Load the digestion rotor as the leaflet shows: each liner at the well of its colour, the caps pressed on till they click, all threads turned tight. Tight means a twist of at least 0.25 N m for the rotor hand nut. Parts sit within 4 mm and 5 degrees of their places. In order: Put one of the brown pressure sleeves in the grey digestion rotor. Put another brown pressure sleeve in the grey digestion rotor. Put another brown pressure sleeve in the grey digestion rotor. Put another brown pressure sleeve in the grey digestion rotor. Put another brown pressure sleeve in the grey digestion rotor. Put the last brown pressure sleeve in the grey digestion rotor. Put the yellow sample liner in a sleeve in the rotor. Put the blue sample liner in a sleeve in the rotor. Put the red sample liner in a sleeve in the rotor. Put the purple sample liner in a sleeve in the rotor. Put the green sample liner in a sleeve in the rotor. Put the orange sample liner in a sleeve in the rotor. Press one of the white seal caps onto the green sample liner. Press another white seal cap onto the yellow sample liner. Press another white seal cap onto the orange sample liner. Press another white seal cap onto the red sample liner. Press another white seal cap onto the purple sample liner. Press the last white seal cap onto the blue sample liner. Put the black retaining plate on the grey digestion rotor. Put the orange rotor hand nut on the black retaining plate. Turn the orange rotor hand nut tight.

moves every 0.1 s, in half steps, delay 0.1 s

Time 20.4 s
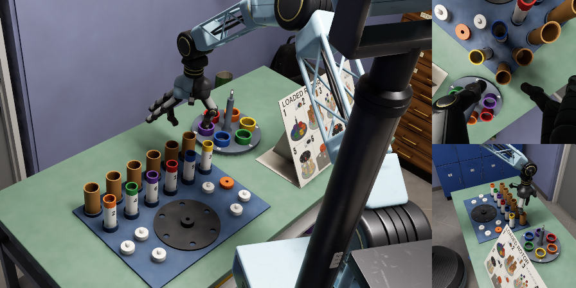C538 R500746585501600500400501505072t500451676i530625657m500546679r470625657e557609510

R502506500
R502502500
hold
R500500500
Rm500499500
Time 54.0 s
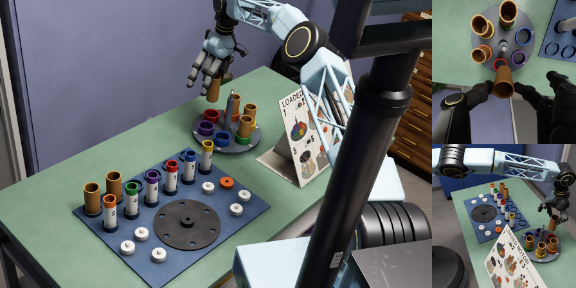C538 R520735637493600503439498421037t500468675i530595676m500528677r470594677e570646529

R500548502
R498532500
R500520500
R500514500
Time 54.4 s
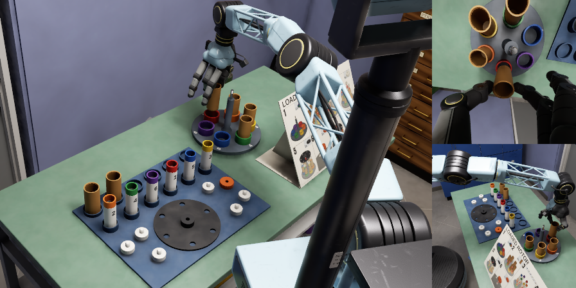C538 R520745638494600503439499421037t500468675i530595676m500528677r470594677e568654530

hold
hold
hold
R500506498502500500500
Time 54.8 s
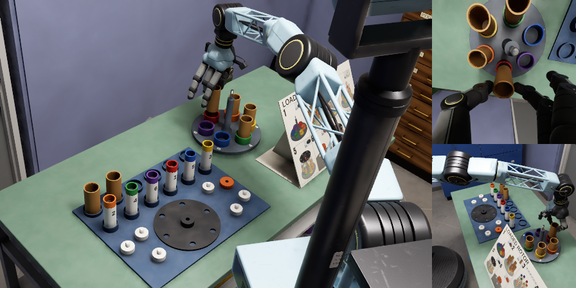C538 R520746638494600504439499421037t500468675i530595676m500528677r470594677e568655531

R500516496504500500500
R502522498
R500520498
R498522500
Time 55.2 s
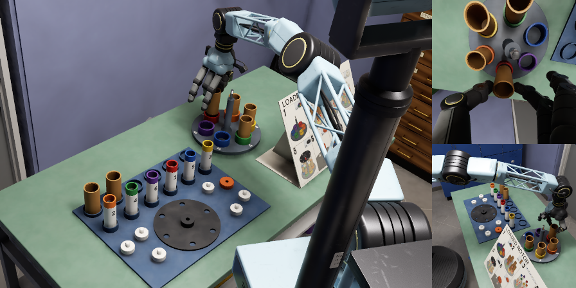C538 R521749638494600505439501421037t500468675i530595676m500528677r470594677e570654531

R498524498
R500528500
R500528500
R500522500
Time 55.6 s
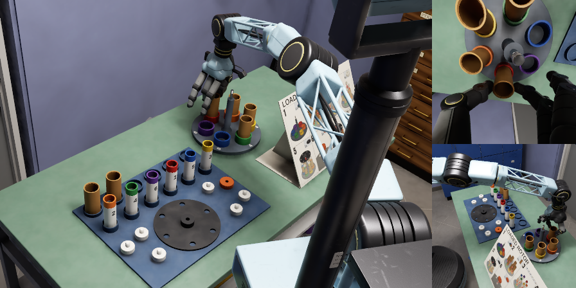C538 R520755638494600505439500421037t500468675i530595676m500528677r470594677e569657531

R500516500
hold
hold
Rt500512497m500483495
Rt500504499m500494499
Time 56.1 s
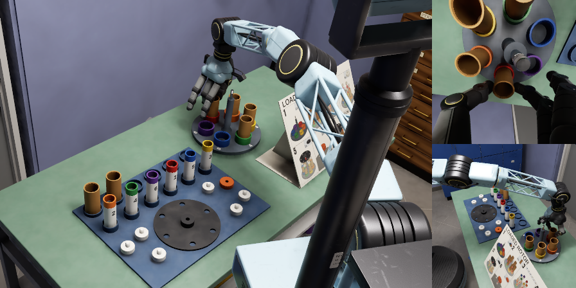C538 R520757638494600506439501421037t500468675i530595676m500529678r470594677e569659531

Rt500499500m500500501
R500500498m500501500
R500488498t500499500
R500470498t500499500m500500499
R497442494t500497500m500502499
R489422485500502500500t500492500i500510495m500507500r500510495
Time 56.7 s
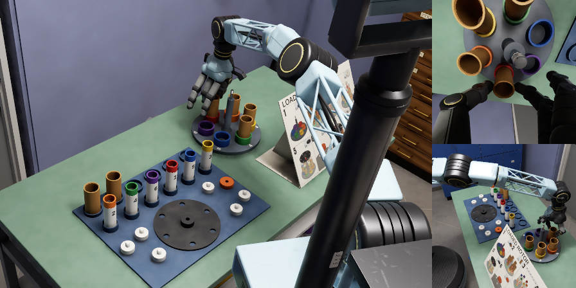C538 R520755638494600505439501421041t500466675i530595676m500531678r470594677e569657531

R472420461500508500500t500489500i500519489m500511500r500517491e512414485
R456436433498512498500t500488500i500520488m500513500r500517491e512404477
R444458414498518498500i500519487m500510500r500516489e499402472
R439476408498524498500i500513490r500513490
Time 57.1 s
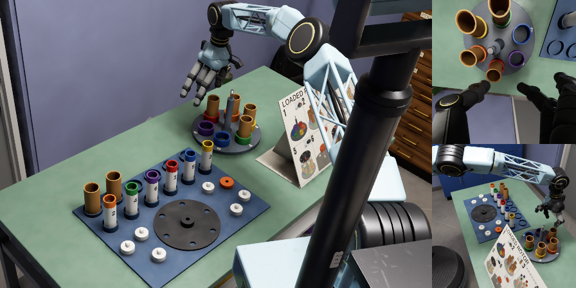C538 R515740630494600506435501424059t500457675i530610668m500540678r470609669e572640528

R435488405496528500500r500510492
R435490405496528500500i500505496r500508493
R437490405496528500500i500503498r500505496
R435488405496528500500
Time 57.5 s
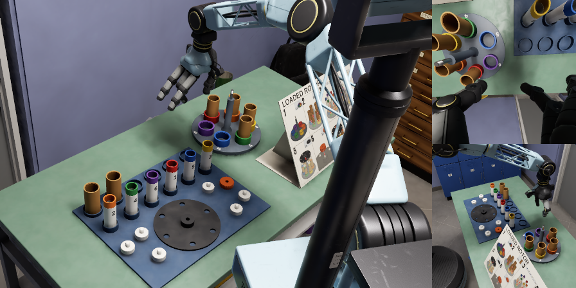C538 R502736610496600506422501438069t500453675i530622658m500545678r470622660e567622520

R435488405496530500500
R435490405496530498500
R435488405496528498500
R435488405496528500500
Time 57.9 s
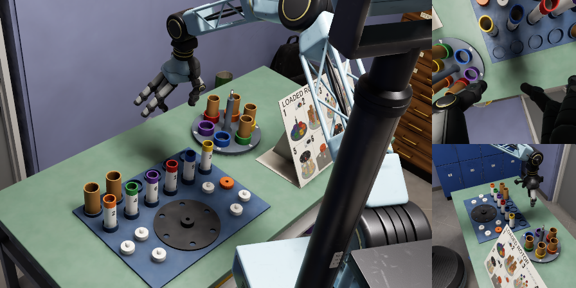C538 R488734590498600505410500456070t500452675i530624657m500545678r470625657e559611512

R437488405498530500500
R437490405498530500500
R435490405496528500500
R435490405496528500500
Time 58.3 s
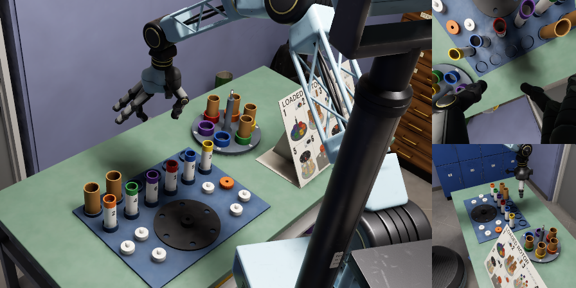C538 R475732570499600504403500477070t500452675i530624657m500545678r470625657e549602502

R437490407496528500500
R435488405498528500500
R435492405498526500500
R437498407498522500500
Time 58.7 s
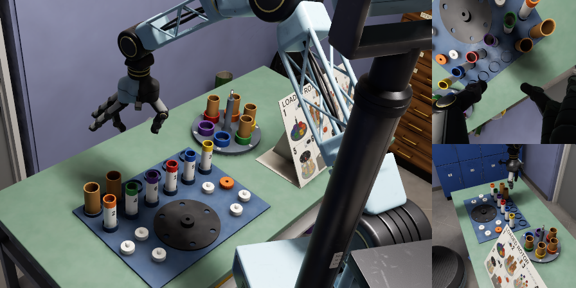C538 R461730549500600502400500498070t500452675i530624657m500545678r470625657e540596492

R444524416498518500500
R453552429498512500500
R472568457498506502500
R488566483
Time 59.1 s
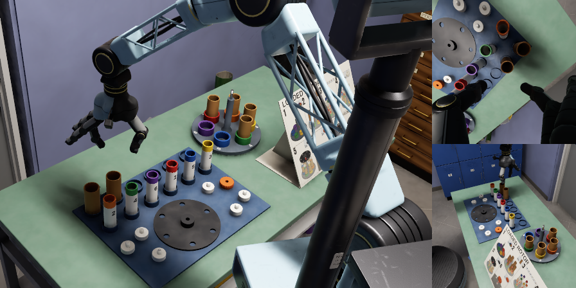C538 R449735532500600501401500512070t500452675i530624657m500546678r470625657e530596485

R500550498
R502532500
R500518500
R502512500
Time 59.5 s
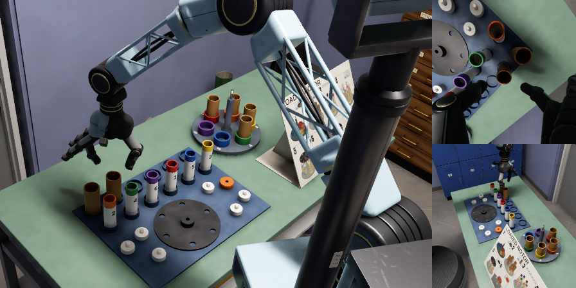C538 R448746529500600500401500512070t500452675i530624657m500546678r470625657e526602487

hold
hold
hold
hold
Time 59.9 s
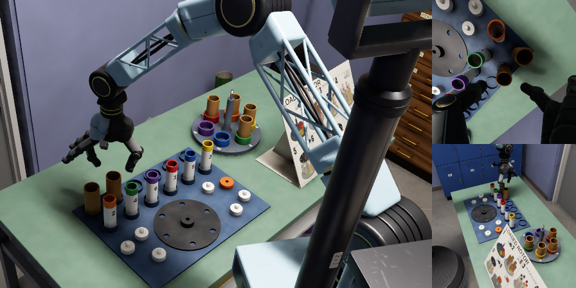C538 R448747529499600500401499512070t500452675i530624657m500546678r470625657e525602488

R500512500t500502500m500498500
R500526502500500498500t500505500m500495500
R500540502
R498546500t500505500m500495500
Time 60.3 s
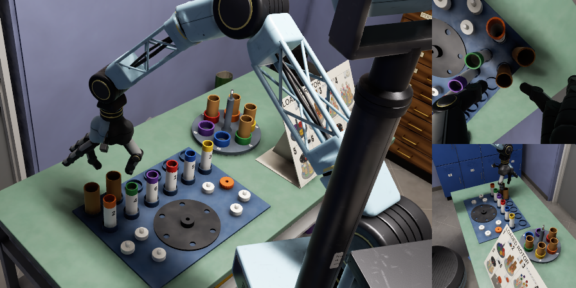C538 R448751530500600500401500512065t500454675i530624657m500543678r470625657e524604488

R500542498t500505500m500495500
R502530500m500495500
R502520500t500505500m500495500
R500512500t500504500m500495500
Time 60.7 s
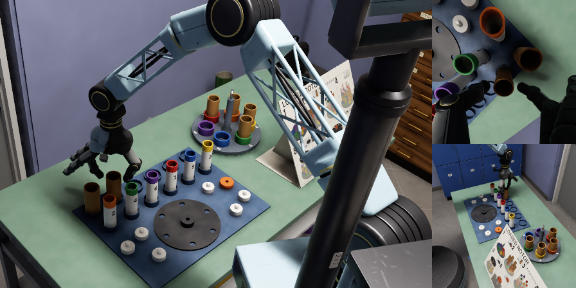C538 R448759530500600500401500512055t500459675i530624657m500538678r470625657e521609490

R500506500t500504500m500495500
Rt500504500m500496500
Rt500504500m500496500
Rt500504500m500496500
Rt500504500m500496500
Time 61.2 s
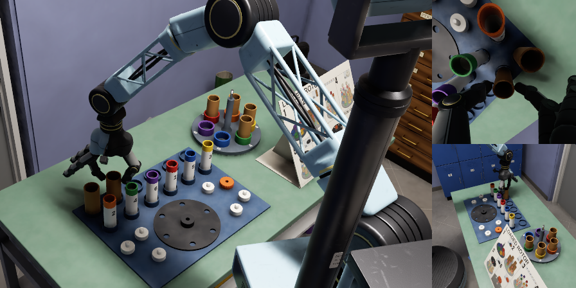C538 R448760530500600500401500512044t500464676i530624657m500531678r470625657e521610491

Rt500504500m500496500
R500498500t500502500
R500486500t500507498i500495504m500488496r500497502
R502468500t500513496i500493506m500479493r500493506
R504442502t500515496i500493506m500477492r500492507
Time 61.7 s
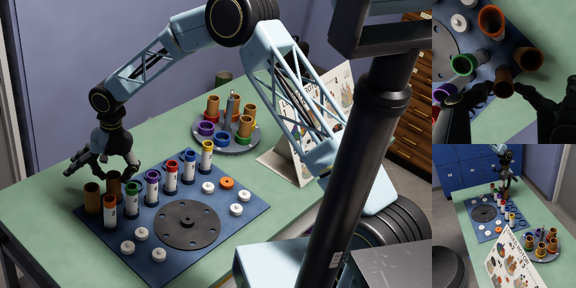C538 R447758530500600500401500512039t500467676i530622659m500529678r470623659e521610490

R509424509t500516496i500492506m500477493r500492506
R529420527500502500500i500492506r500492506
R552428545498504500500i500492506r500492506
R570450563498506500500i500492505m500477492r500492505
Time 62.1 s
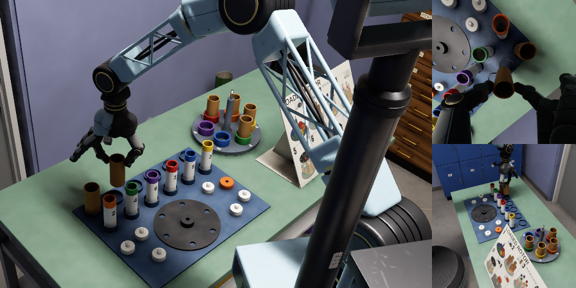C538 R452743533500600501401500513037t500468675i530613666m500528678r470613666e527601488

R577470572500508500500t500514496i500492505r500492505e560484526
R581482574500508500500i500492505r500495503
R583484574500508500500i500492505r500494503
R583484574500508500500
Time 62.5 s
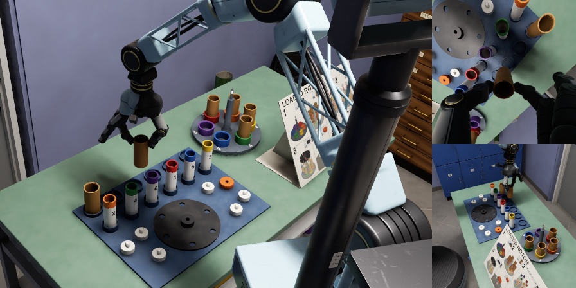C538 R468737548500600500402500518037t500468675i530604672m500528678r470605671e539597492

R581486574500508500500
R581486574500508500500i500499500r500495502
R581486574500510500500r500495502
R583486574500510500500
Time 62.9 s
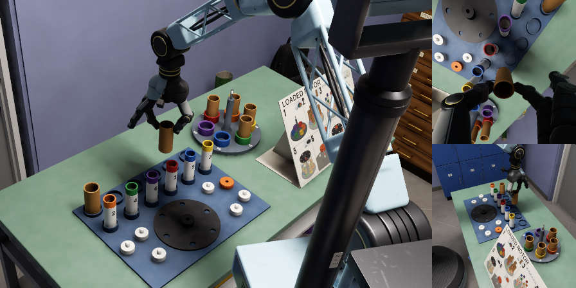C538 R485734564499600500403499524037t500468675i530599675m500528678r470599674e550596498

R583486574500508500500i500498501r500496502
R583486574500508500500
R583486574500508500500
R583486574500508498500
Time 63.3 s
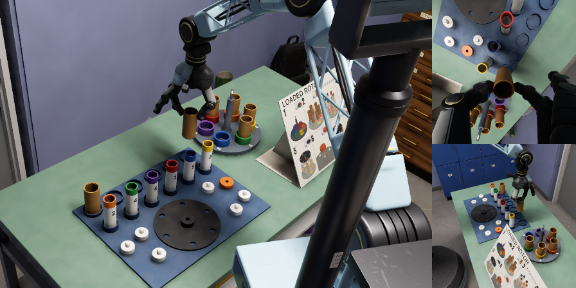C538 R502731580499600500405499530037t500468675i530598675m500528678r470595676e559598503

R581486574500508500500
R581490574502508500500
R581498574502508500500
R572526565500506500500
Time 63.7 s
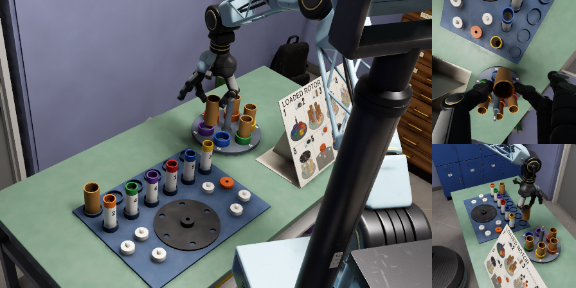C538 R519729596499600500407499536037t500468675i530597676m500528678r470594677e568601508

R555554552500504500500
R533568529
R513560511
R502544500
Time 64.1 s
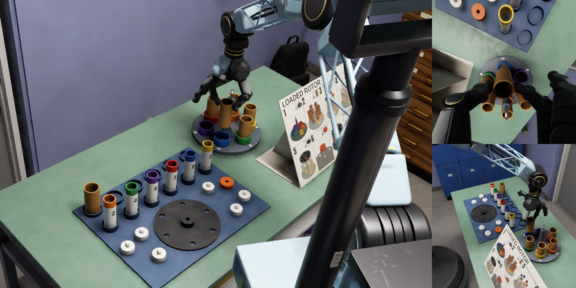C538 R529740605499600500407499538037t500468675i530597676m500528678r470594677e573611515

R500530498
R500518500
R500510500
hold
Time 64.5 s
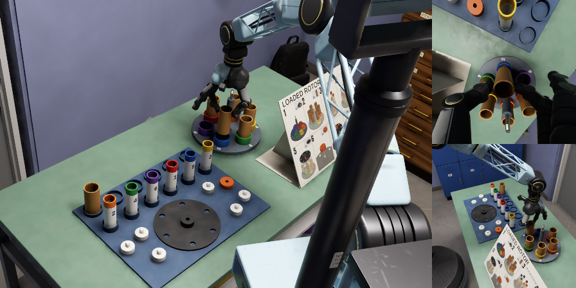C538 R529745606499600500407499538037t500468675i530597676m500528678r470594677e572614517

hold
hold
R498508498502500500500
R498516498
R498522498
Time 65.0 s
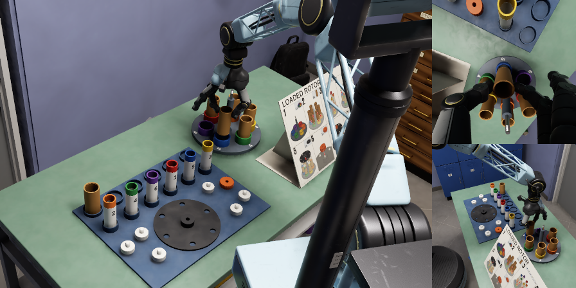C538 R529746606499600501407499538037t500468675i530597676m500528678r470594677e572615517

R500522498
R500522498
R500522500
R500526500
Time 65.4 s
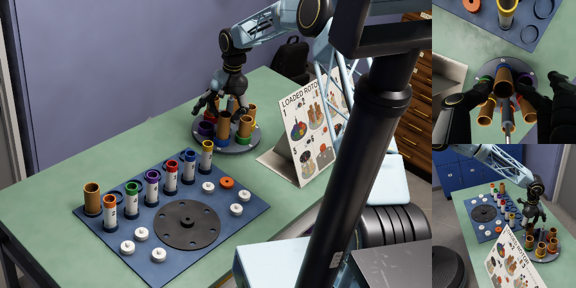C538 R529751605499600501407499538037t500468675i530597676m500528678r470594677e571617518

R500530500
R500526500
R500516500
R500506500
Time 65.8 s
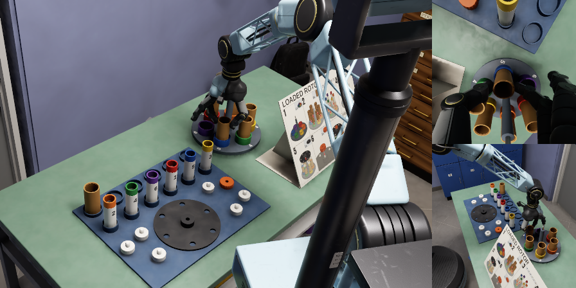C538 R529757605499600501407499538037t500468675i530597676m500528678r470594677e571620520

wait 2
Rt500507498m500488497
Rt500500501m500499500
Rt500499500m500501500
R500502498
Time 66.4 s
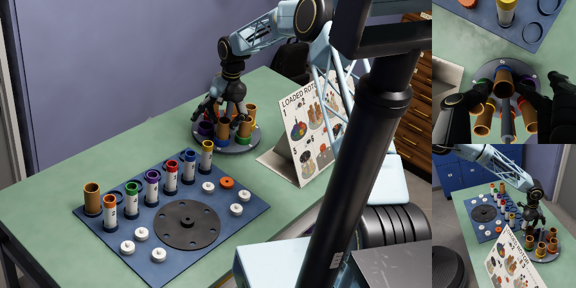C538 R529757605499600501407499538039t500467676i530597676m500529678r470594677e570621520

R502488498t500499500m500501500
R500468498
R494440495t500495500i500502499m500505500r500502499
R485422486500498500500t500490500i500514492m500510500r500516492
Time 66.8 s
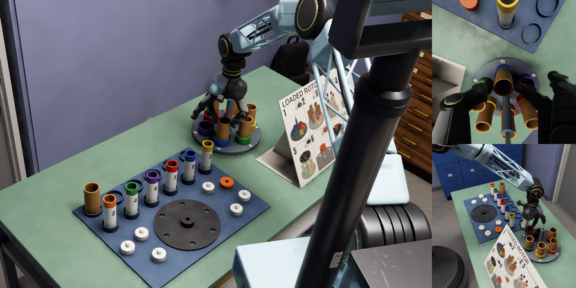C538 R529753605499600501407499538042t500466676i530597676m500531678r470594677e571619519

R463422466500492500500t500488500i500517490m500512500r500517491
R441436446500486500500t500488500i500516490m500512500r500517490
R424460430498480498500t500493500i500514490r500513490
R419478426498476498500t500496500i500511491m500504500r500513490
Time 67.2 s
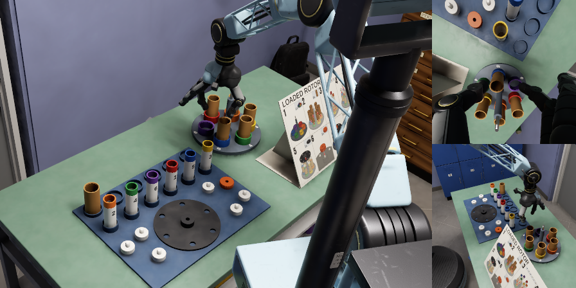C538 R520739597499600502405498531066t500454676i530614666m500543678r470612667e569607512

R417488422498474500500i500509493r500511491
R417490422498472500500
R417490422498470500500i500505496
R415490423498470500500i500502498
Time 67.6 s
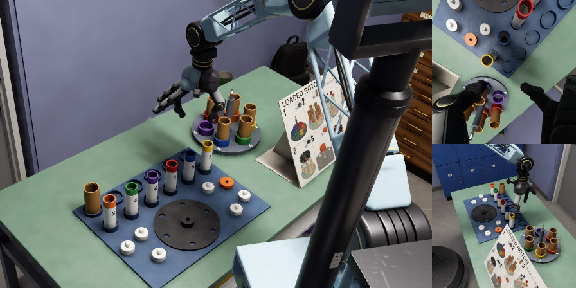C538 R503736580499600501401499512070t500452676i530623659m500546678r470624658e562600506

R417490424500470500500
R417490422500470500500i500501499e472488479
R415490421498470500500e472492481
R417488424498470500500
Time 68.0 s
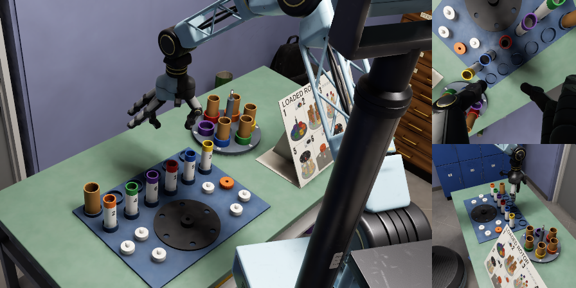C538 R485734563499600501401500489070t500452676i530622659m500546678r470624657e555597500

R417488424498470500500
R415488421500470500500
R415490421500470500500
R417490422498470500500
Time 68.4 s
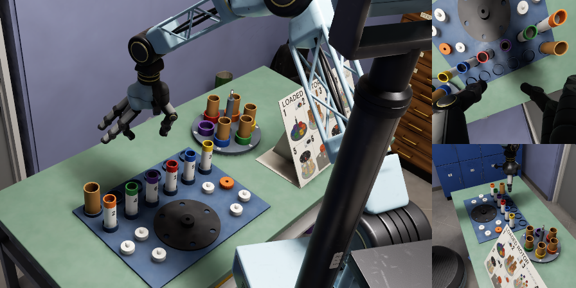C538 R467731547500600501405500468070t500452676i530624658m500546678r470624657e547595496

R417490422498470500500
R417492424500472500500
R415492421500474500500
R417498424500476500500
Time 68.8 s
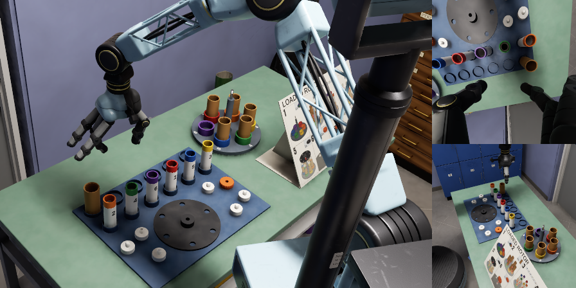C538 R450730530500600500414500448070t500452676i530624658m500546678r470624657e538596491

R426524432500482500500
R437552442500488500500
R461568464
R485564484500498502500
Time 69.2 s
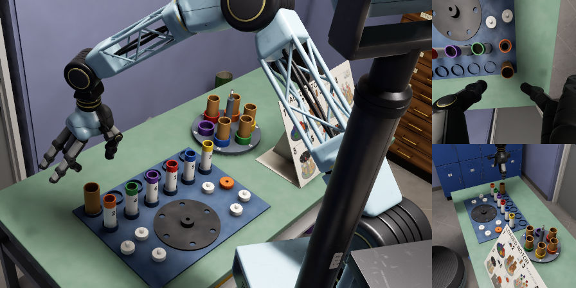C538 R435736517501600500421501439070t500452676i530624658m500546678r470624657e527601487

R500550498500498502500
R504534500
R500520500
R500512500
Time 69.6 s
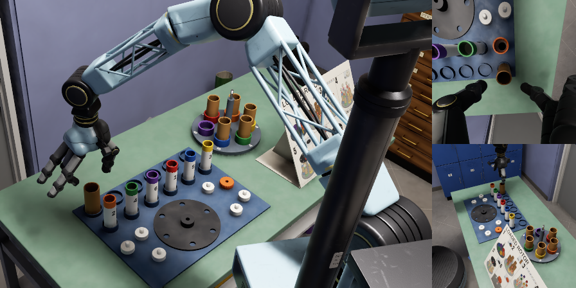C538 R435746516500600500422500438070t500452676i530624658m500546678r470624657e523607489

hold
hold
hold
R502510500t500502500i500501499m500498500
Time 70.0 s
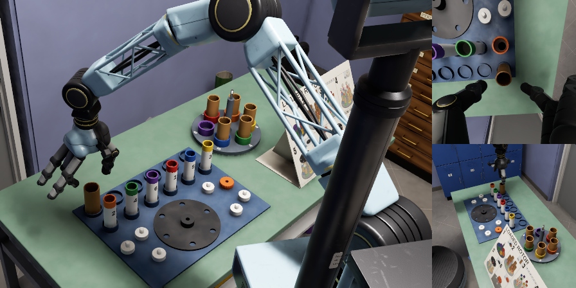C538 R434747516500600500422500438070t500452676i530624658m500546678r470624657e522607489

R502524502t500505500m500495500
R500540502
R500546502t500505500m500495500
R502542500t500505500m500495500
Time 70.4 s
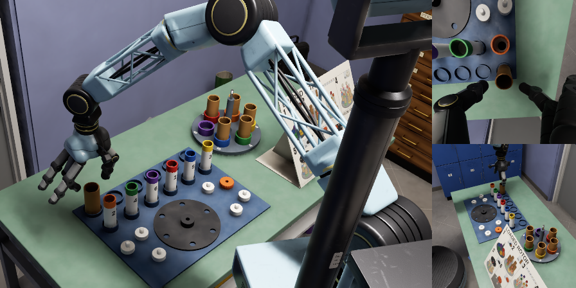C538 R434753516500600500422500438063t500456676i530623659m500542678r470624657e521610490

R502532500t500505500m500495500
R500520500500500502500t500505500m500495500
R500512500t500505500m500495500
R502506500t500505500m500495500
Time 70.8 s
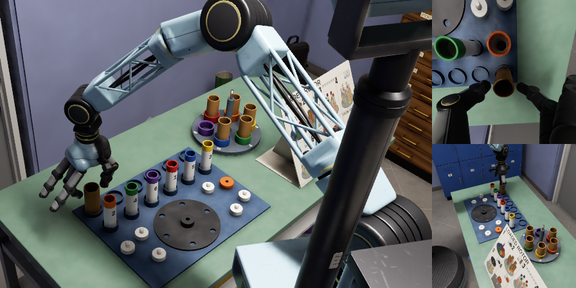C538 R434759516500600500422500438052t500461676i530623659m500536678r470624657e519614492

Rt500505500m500495500
Rt500505500m500495500
Rt500505500m500495500
Rt500505500m500495500
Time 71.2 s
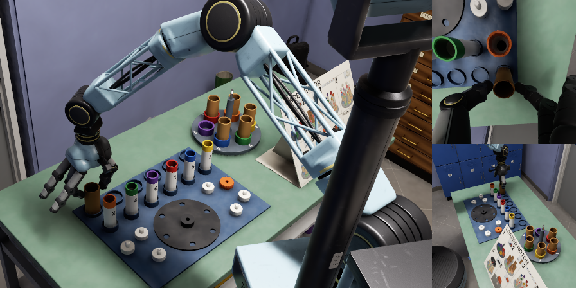C538 R435760516500600500422500438042t500466676i530623659m500531678r470624657e519615492

Rt500501500m500498500
R500498500t500506498i500500499m500490497r500497503
R500486500t500512496i500496503m500481493r500493506
R500466502t500516495i500493506m500476491
R504438504i500493505m500477492r500492506
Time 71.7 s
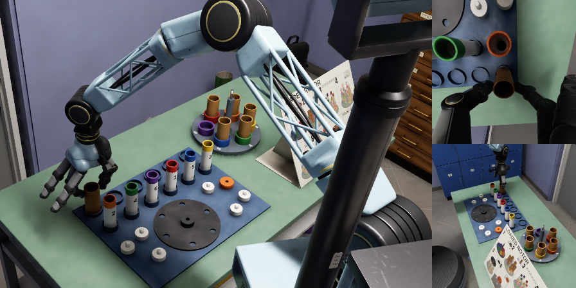C538 R434759516500600500422500438038t500468676i530619662m500529678r470622659e519614492

R511420513t500516495i500495504m500476492r500492506
R529418535i500495503r500492506
R548430559i500493504r500492505
R564454581498498500500i500495503r500492505
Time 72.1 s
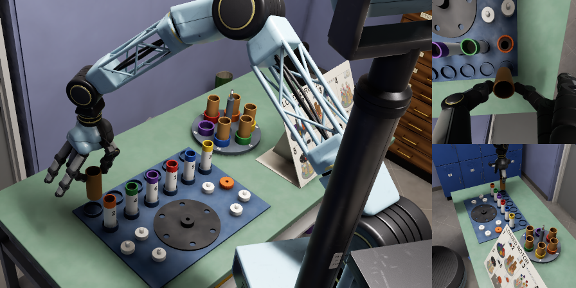C538 R437744519499600500422500438037t500469675i530612668m500529677r470613667e525606490

R572474589i500493504r500492505
R574486590500496500500i500493504r500492505
R572488589r500492504
R572486589500498498500e555508538
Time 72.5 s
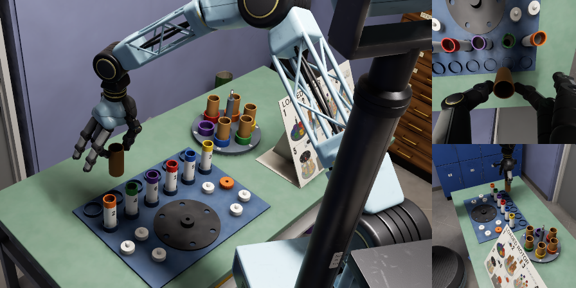C538 R451737537499600500423499436037t500469675i530603672m500529677r470604672e538602496

R574488590498498498500i500496502e555512538
R573488592500496500500r500496501
R572488589500496500500
R572486589
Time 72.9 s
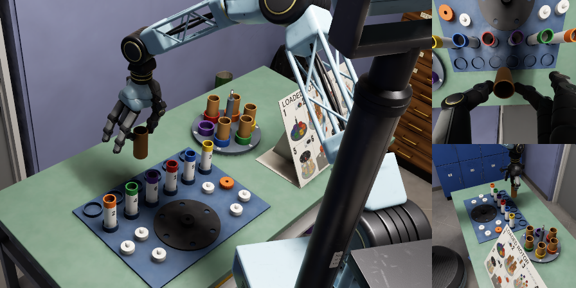C538 R466735556500600499424499434037t500469675i530599675m500529677r470597675e549604504

R574488590500498500500
R574488590500496500500
R572488589500496500500
R572488589
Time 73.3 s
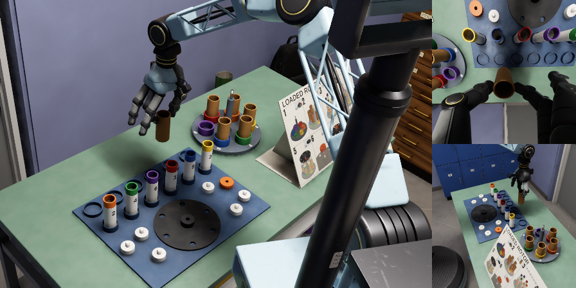C538 R481732575500600499426499433037t500469675i530598675m500529677r470594676e559608510

R571486591502498500500
R574488590502496500500
R572488589
R572490589500498500500
